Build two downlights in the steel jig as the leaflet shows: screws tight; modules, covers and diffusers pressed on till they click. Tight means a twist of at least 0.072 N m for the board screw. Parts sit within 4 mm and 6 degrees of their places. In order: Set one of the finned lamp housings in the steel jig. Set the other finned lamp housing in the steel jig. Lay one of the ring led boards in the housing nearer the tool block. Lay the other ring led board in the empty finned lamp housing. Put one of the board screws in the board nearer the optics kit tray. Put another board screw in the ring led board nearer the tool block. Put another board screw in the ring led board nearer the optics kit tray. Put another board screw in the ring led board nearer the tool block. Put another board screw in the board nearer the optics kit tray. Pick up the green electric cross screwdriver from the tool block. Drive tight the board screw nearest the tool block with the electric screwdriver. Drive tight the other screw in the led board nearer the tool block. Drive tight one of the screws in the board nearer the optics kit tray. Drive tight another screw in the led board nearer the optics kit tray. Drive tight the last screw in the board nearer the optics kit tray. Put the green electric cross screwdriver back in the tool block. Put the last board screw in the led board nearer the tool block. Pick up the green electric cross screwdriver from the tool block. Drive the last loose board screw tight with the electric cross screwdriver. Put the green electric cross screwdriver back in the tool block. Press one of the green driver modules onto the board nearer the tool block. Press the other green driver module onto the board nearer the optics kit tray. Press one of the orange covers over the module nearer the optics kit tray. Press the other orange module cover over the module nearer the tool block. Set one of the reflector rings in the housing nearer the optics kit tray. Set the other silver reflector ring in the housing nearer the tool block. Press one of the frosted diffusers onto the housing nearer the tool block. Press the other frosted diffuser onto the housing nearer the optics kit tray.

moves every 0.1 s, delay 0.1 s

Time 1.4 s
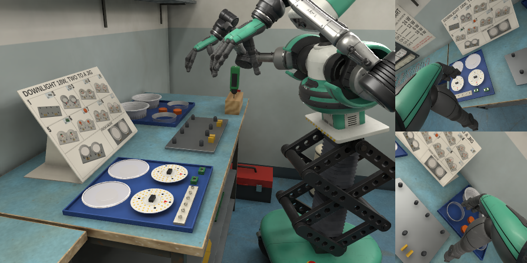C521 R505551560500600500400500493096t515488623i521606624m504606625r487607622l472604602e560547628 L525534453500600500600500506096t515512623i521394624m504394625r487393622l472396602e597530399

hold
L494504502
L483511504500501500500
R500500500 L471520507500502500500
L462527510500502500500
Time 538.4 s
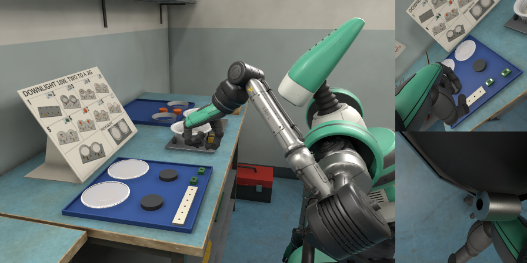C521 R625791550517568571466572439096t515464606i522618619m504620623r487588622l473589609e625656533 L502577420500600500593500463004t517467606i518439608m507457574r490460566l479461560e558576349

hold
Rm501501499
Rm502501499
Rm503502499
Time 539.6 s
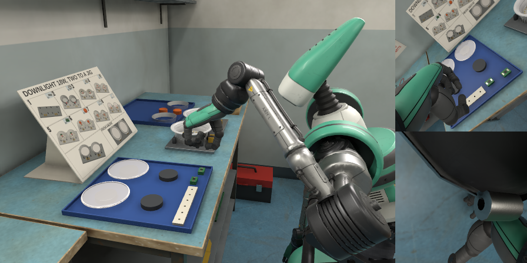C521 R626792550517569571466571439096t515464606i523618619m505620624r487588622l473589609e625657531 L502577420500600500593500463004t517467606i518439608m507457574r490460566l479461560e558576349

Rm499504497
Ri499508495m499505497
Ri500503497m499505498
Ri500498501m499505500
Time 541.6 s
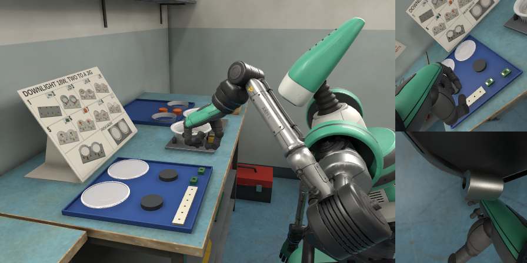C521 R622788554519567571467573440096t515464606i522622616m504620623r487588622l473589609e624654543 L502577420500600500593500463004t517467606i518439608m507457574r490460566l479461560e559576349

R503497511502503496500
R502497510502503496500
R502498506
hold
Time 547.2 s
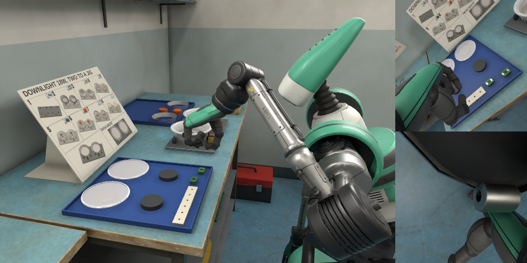C521 R628790553525564573467576444096t515463606i521631607m505631608r487631604l470624585e625656535 L502577420500600500593500463004t517467606i518439608m507457574r490460566l479461560e559576349

Ri500499500
Rm499499501
hold
Ri501501500m499499500
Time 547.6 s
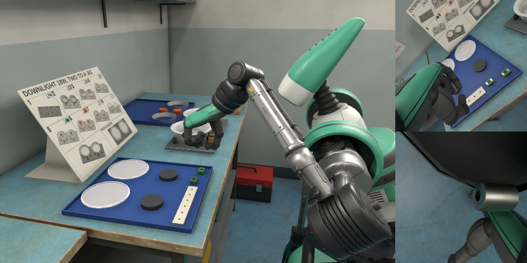C521 R628789553525564572466576444096t515463606i520629607m505631608r487631604l470624585e625655537 L502577420500600500593500463004t517467606i518439608m507457574r490460566l479461560e559576349

hold
R500499501
R499498503
R497497507
R495496510
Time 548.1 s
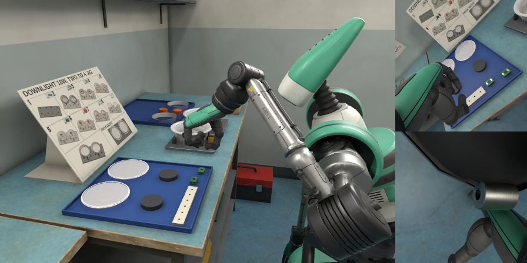C521 R627789554525564572467576444096t515463606i521630607m504630608r487631604l470624585e625655538 L502577420500600500593500463004t517467606i518439608m507457574r490460566l479461560e559576349

R493495513
R493495513
R496496509
hold
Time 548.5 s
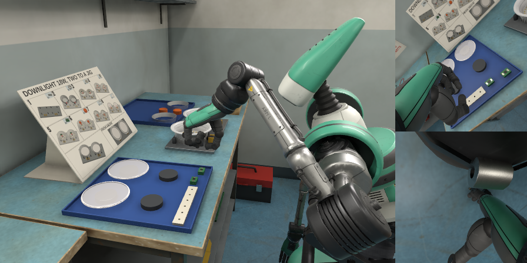C521 R625787558525564572466576444096t515463606i521630607m504630608r487631604l470624585e624654543 L502577420500600500593500463004t517467606i518439608m507457574r490460566l479461560e559576349

hold
hold
R501501495
R501502491
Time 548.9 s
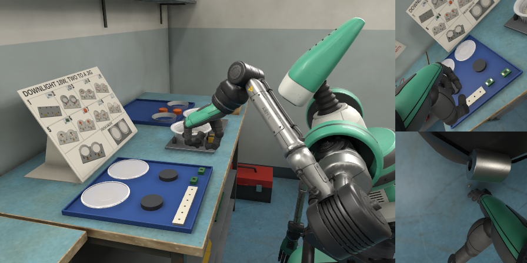C521 R625787559525564572467576444096t515463606i521630607m504630608r487631604l470624585e624653544 L502577420500600500593500463004t517467606i518439608m507457574r490460566l479461560e559576349

R501502489
R500502491
R500502492
R500501495
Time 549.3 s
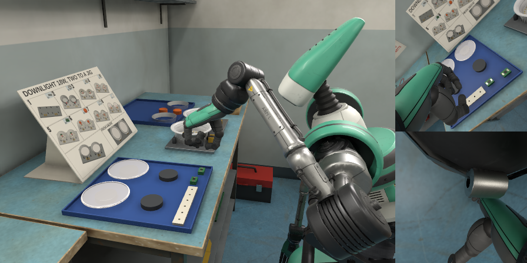C521 R625788555525564572467576444096t515463606i521630607m504630608r487631604l470624585e624654541 L502577420500600500593500463004t517467606i518439608m507457574r490460566l479461560e559576349

R501500498
hold
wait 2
R500501500
R500503500
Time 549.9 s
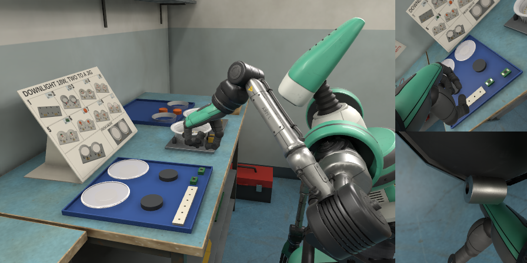C521 R625788554525564572467576444096t515463606i521630607m504630608r487631604l470624585e624654540 L502577420500600500593500463004t517467606i518439608m507457574r490460566l479461560e559576349

R500503499
R500503499
Ri500500499
hold
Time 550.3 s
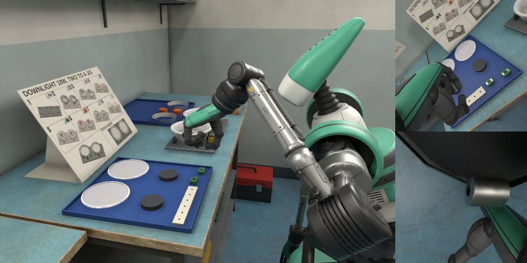C521 R625789554525565572466576444096t515463606i521628608m504630608r487631604l470624585e624655537 L502577420500600500593500463004t517467606i518439608m507457574r490460566l479461560e559576349

R500500502501500500500i501503497
Ri501504498
Ri501504498
hold
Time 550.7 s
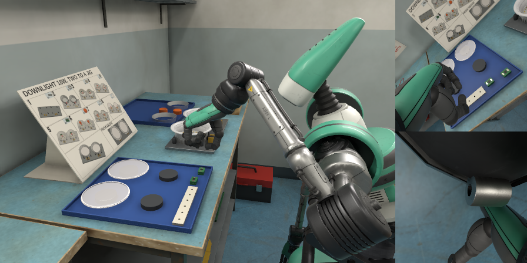C521 R625790554524565572466575443096t515463606i521628607m504630608r487631604l470624585e624655537 L502578420500600500593500463004t517467606i518439608m507457574r490460566l479461560e559576349

Ri501503498
R500500501
R500500502i502504498
R501500503
R501500503
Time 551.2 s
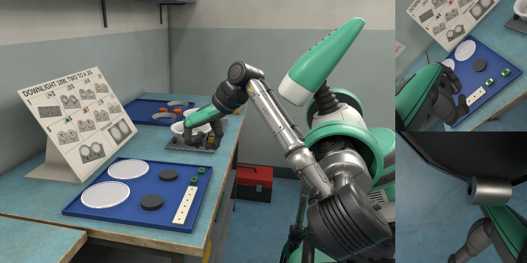C521 R625789554524566571466575443096t515463606i521629607m504630608r487631604l470624584e624655537 L502577420500600500593500463004t517467606i518439608m507457574r490460566l479461560e559576349

R501500503
R501500503
R501500503
hold
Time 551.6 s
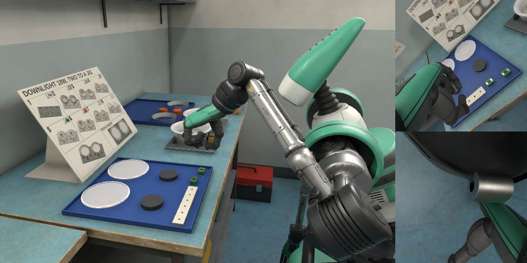C521 R625789554524567571466574442096t515463606i521630607m504630608r487631604l469624584e624655538 L502578420500600500593500463004t517467606i518439608m507457574r490460566l479461560e559576349

hold
Ri502502499
R501499502
R501498502
Ri502501499
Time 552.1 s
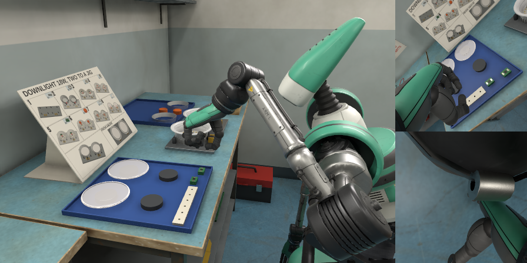C521 R625789555524567571466574442096t515463606i521631606m504630608r487631604l469624584e624655538 L502578420500600500593500463004t517467606i518439608m507457574r490460566l479461560e559576349

Ri502500500
R501499501
Ri501499500
Ri500499501
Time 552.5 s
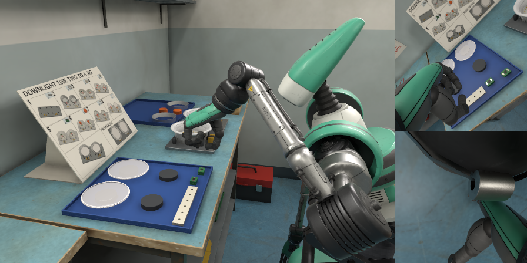C521 R626789555524565572466575443096t515463606i522632606m504630608r487631604l469624584e624655539 L502577420500600500593500463004t517467606i518439608m507457574r490460566l479461560e559576349

R500500501
R501500501i500499501
R501500501
Ri499500500
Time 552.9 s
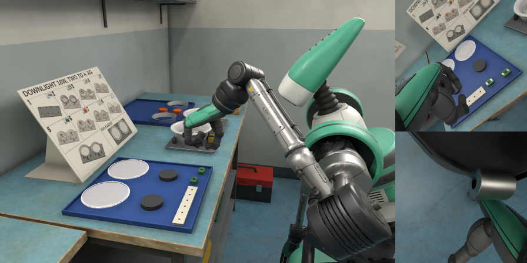C521 R626789556525565572466575444096t515463606i522629607m504630608r487631604l469624584e624655538 L502577420500600500593500463004t517467606i518439608m507457574r490460566l479461560e559576349

R500500502
hold
hold
hold
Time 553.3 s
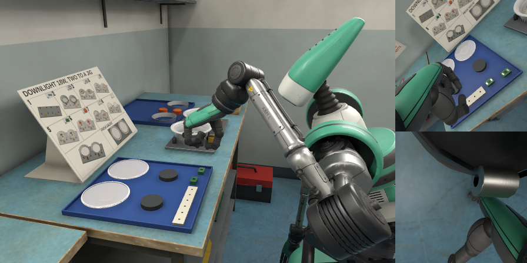C521 R626789556525565572466576444096t515463606i521630607m504630608r487631604l469624584e624655538 L502577420500600500593500463004t517467606i518439608m507457574r490460566l479461560e559576349

hold
hold
hold
hold
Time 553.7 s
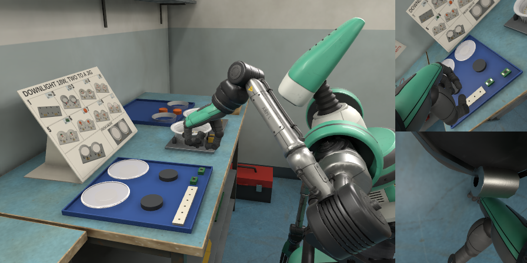C521 R626789556525565572466576444096t515463606i521629607m504630608r487631604l469624584e624655538 L502577420500600500593500463004t517467606i518439608m507457574r490460566l479461560e559576349

hold
hold
R501498501
R501496503
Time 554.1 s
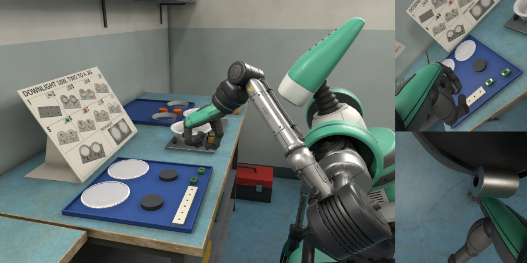C521 R626789556525565572466576444096t515463606i521629607m504630608r487631604l469624584e624655538 L502577420500600500593500463004t517467606i518439608m507457574r490460566l479461560e559576349

R498496507
R494496508
R494496507
R496496506
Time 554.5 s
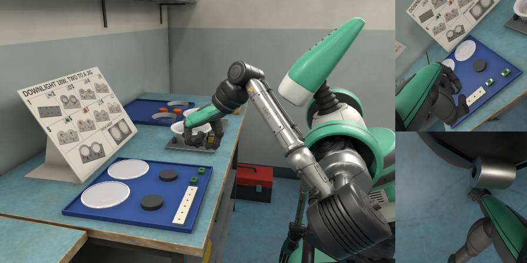C521 R625788558525565572466576444096t515463606i521629607m504630608r487631604l469624584e624654542 L502577420500600500593500463004t517467606i518439608m507457574r490460566l479461560e559576349

hold
hold
hold
hold
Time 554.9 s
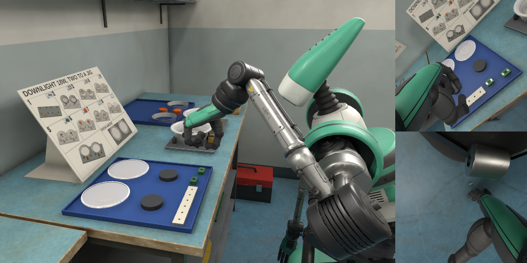C521 R624787560525565572466576444096t515463606i521629607m504630608r487631604l469624584e624653545 L502577420500600500593500463004t517467606i518439608m507457574r490460566l479461560e559576349

R500499500500503500500
R501500501500507501500
R502500502499511501500
R503500501498515501500
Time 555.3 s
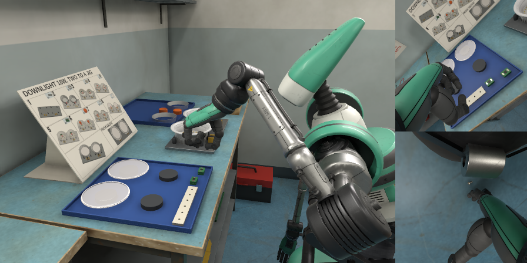C521 R624787560529565571462575446096t515463606i521629607m504630608r487631604l469624584e624653545 L502577420500600500593500463004t517467606i518439608m507457574r490460566l479461560e559576349

R502500501498517502500
R503500502499518502500
R503500502499518502500
R503500502499518501500
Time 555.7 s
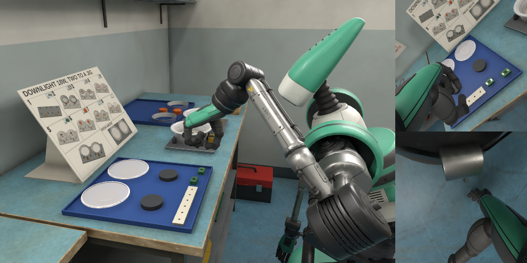C521 R626787560544567560448573456096t515463606i521629607m504630608r487631604l469624584e624653545 L502577420500600500593500463004t517467606i518439608m507457574r490460566l479461560e559576349

R503500502499517501500
R502500502499515501500
R502500502499511501500
R501500501499508501500
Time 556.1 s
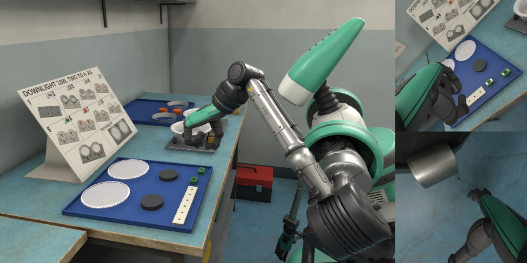C521 R627787561556568547439572468096t515463606i521629607m504630608r487631604l469624584e624653545 L502577420500600500593500463004t517467606i518439608m507457574r490460566l479461560e559576349

hold
hold
hold
R503501493
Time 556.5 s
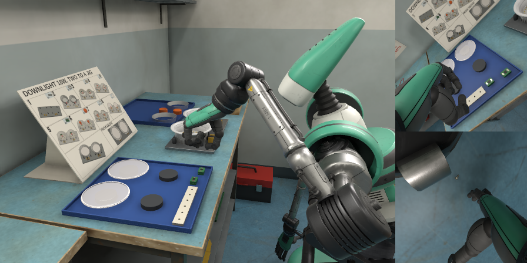C521 R628787561557569544437571471096t515463606i521629607m504630608r487631604l469624584e624653545 L502577420500600500593500463004t517467606i518439608m507457574r490460566l479461560e559576349

R505502486500499500500
R506504480500498500500
R505504481
R503502487500499500500
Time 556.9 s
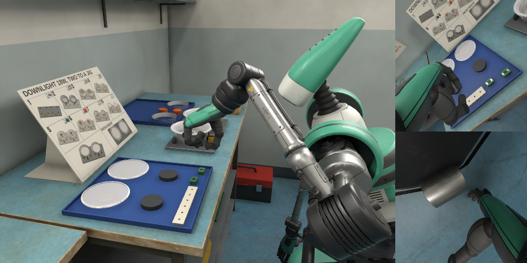C521 R630788555557569545437571470096t515463606i521629607m504630608r487631604l469624584e625653544 L502577420500600500593500463004t517467606i518439608m507457574r490460566l479461560e559576349

hold
hold
R501500500
hold
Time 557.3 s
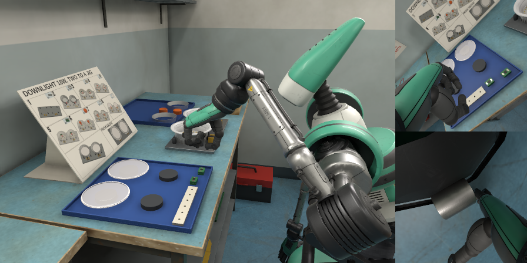C521 R630789553557569545437571469096t515463606i521629607m504630608r487631604l469624584e626654542 L502577420500600500593500463004t517467606i518439608m507457574r490460566l479461560e559576349

hold
R500500498
R501500495
R502501494
R502501495500499500500
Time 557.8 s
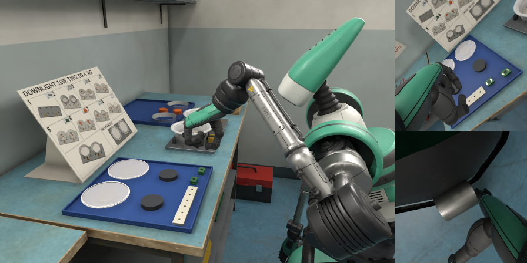C521 R630789552557569545437572469096t515463606i521629607m504630608r487631604l469624584e626654542 L502577420500600500593500463004t517467606i518439608m507457574r490460566l479461560e559576349

R502501494
R501501493
R501501494
R502501495
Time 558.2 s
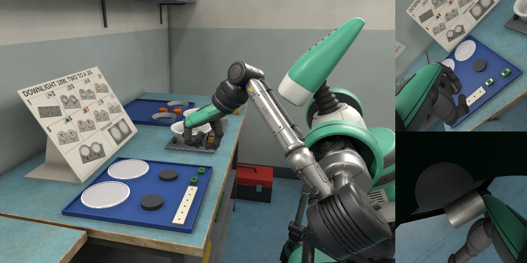C521 R631789549556569546438572469096t515463606i521629607m504630608r487631604l469624584e626655540 L502577420500600500593500463004t517467606i518439608m507457574r490460566l479461560e559576349

R502500495500499500500
R502500494
R502501495
hold
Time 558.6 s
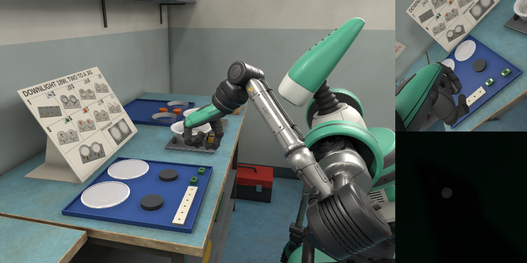C521 R632789547556569546438571468096t515463606i521629607m504630608r487631604l469624584e627655539 L502577420500600500593500463004t517467606i518439608m507457574r490460566l479461560e559576349

R500500499
hold
hold
R500501500
R500503500
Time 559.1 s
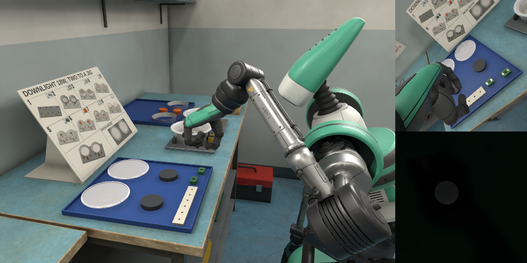C521 R632790546556569546438571468096t515463606i521629607m504630608r487631604l469624584e627655538 L502577420500600500593500463004t517467606i518439608m507457574r490460566l479461560e559576349

R501504499
R500503500
hold
hold
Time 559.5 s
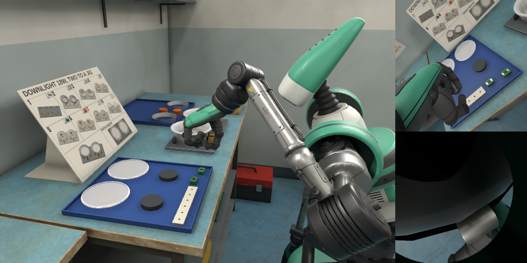C521 R632791546556569546438572468096t515463606i521629607m504630608r487631604l469624584e625656533 L502577420500600500593500463004t517467606i518439608m507457574r490460566l479461560e559576349

Rm500501500
hold
Ri499500499
hold
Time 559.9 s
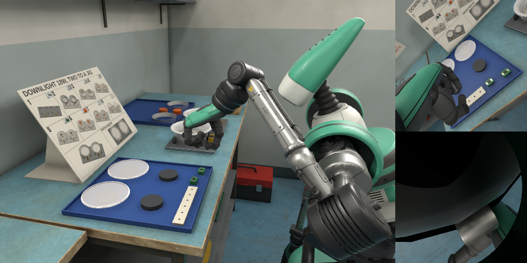C521 R632791546556569546438571468096t515463606i521629607m504630608r487631604l469624584e625656532 L502577420500600500593500463004t517467606i518439608m507457574r490460566l479461560e559576349

hold
R500500500i499501500
hold
hold
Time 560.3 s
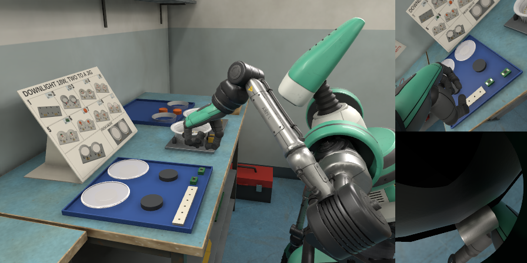C521 R632791546556569546438571468096t515463606i521630606m504630608r487631604l469624584e625657532 L502577420500600500593500463004t517467606i518439608m507457574r490460566l479461560e559576349

hold
R501500500
Rm501501500
R502500501
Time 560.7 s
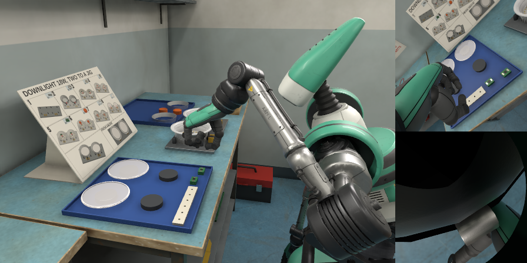C521 R632791546556569546438571468096t515463606i521630607m503630608r487631604l469624584e625657531 L502577420500600500593500463004t517467606i518439608m507457574r490460566l479461560e559576349

R502500501i500499500
R503500501i500499500
R503500502
hold
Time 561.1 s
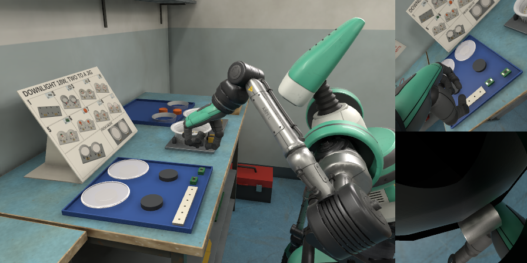C521 R632792546555569546437571468096t515463606i521630606m503631608r487631604l469624584e625657530 L502577420500600500593500463004t517467606i518439608m507457574r490460566l479461560e559576349

Ri499499501m502500500
hold
hold
hold
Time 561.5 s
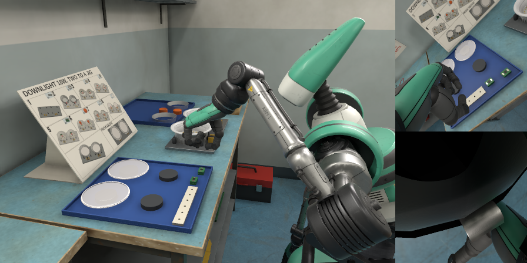C521 R633792547555570546437571468096t515463606i522630606m504631608r487631604l469624584e625657529 L502577420500600500593500463004t517467606i518439608m507457574r490460566l479461560e559576349

R502500501
Rm502499500e501500502
R503500501e501500502
R504499502i498498502e501500500
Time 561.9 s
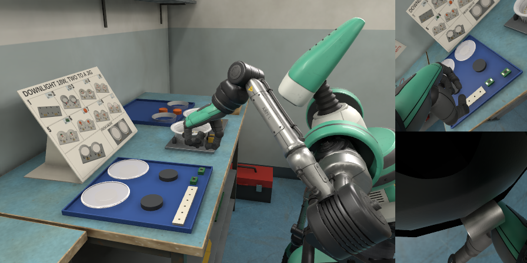C521 R633792547555570546437571468096t515463606i522631606m504631608r487631604l469624584e625657529 L502577420500600500593500463004t517467606i518439608m507457574r490460566l479461560e558576349

R504499502e501500500
R503499501e501499503
R503499501i498499500e503499508
R502499502
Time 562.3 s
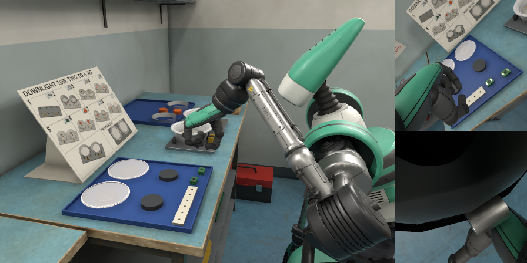C521 R635792548556569546438571468096t515463606i521629608m504630608r487631604l469624584e625657530 L502577420500600500593500463004t517467606i518439608m507457574r490460566l479461560e558576349

Ri500501499m500501500
R500499500m499501500
Ri501501499m498500500
Rm499500500
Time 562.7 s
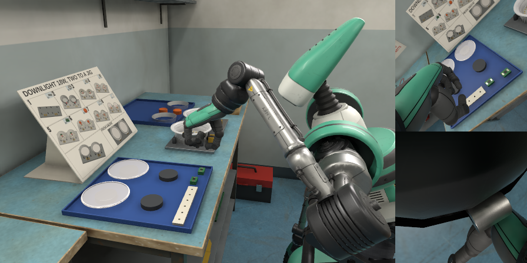C521 R635792548556569546438571468096t515463606i520629608m506630608r487631604l469624584e626657532 L502577420500600500593500463004t517467606i518439608m507457574r490460566l479461560e558576349

R500500501
R498498504
R496497508
R492495514
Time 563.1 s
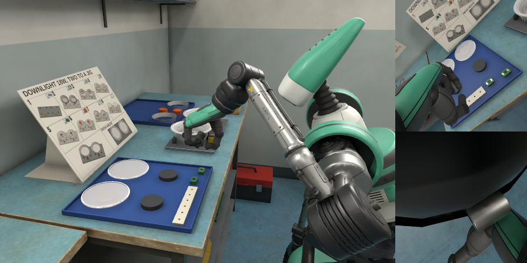C521 R635791549556569546438571468096t515463606i521629607m504630608r487631604l469624584e626656533 L502577420500600500593500463004t517467606i518439608m507457574r490460566l479461560e558576349

R489494518
R487493521
R488493519
R490494516
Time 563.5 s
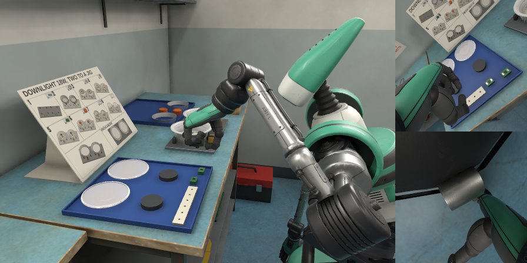C521 R631789556556569546438572468096t515463606i521629607m504630608r487631604l469624584e626654541 L502577420500600500593500463004t517467606i518439608m507457574r490460566l479461560e558576349

R494496511
R497498505
hold
R500499501
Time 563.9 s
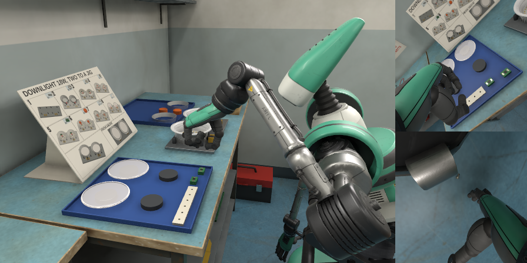C521 R628787560556569546438571468096t515463606i521629607m504630608r487631604l469624584e625653545 L502577420500600500593500463004t517467606i518439608m507457574r490460566l479461560e558576349

hold
hold
R497500498500493499500
R495500497500487499500
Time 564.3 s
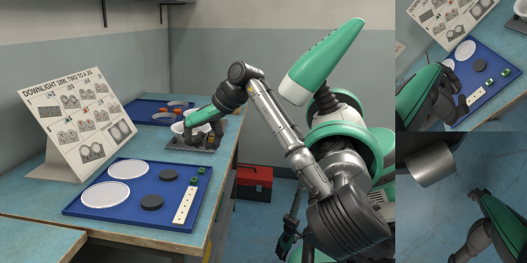C521 R628787561556569546438572468096t515463606i521629607m504630608r487631604l469624584e625653545 L502577420500600500593500463004t517467606i518439608m507457574r490460566l479461560e558576349

R492500496500483498500
R492500496501481498500
R491500496501480497500
R492500496500481497500
